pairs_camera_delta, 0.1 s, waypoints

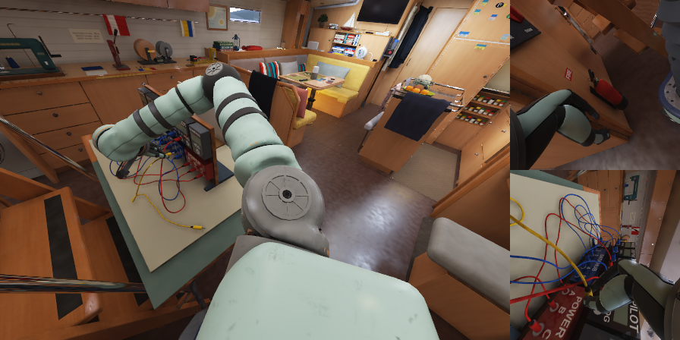R -325 -54 609, 44 30 85, -65 -54 53, 2, tips 11 28 105, 13 48 106, 6 38 53. L -265 894 290, -8 74 67, 88 36 -30, 13, tips 13 -21 105, 13 -57 105, 5 -37 62. Base. Head -72 40. Camera 1416, 8 -74 -66

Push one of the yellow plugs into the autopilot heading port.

R: position x=+0 y=-18 z=+23 rotation rx=+0.2 ry=-2.9 rz=-2.0 grip=-2 thumb thumb_x=+2 thumb_y=+14 thumb_z=-4 index index_x=+2 index_y=-14 index_z=-5 middle middle_x=+0 middle_y=+0 middle_z=+0 | L: position x=+0 y=+0 z=+0 rotation rx=-0.3 ry=-0.3 rz=-0.4 grip=+1 thumb thumb_x=+0 thumb_y=+0 thumb_z=+0 index index_x=+0 index_y=+0 index_z=+0 middle middle_x=+0 middle_y=+0 middle_z=+0 | base forward=-1 left=+0 turn_left=+0.0 | head pan=+0.4 tilt=+0.1
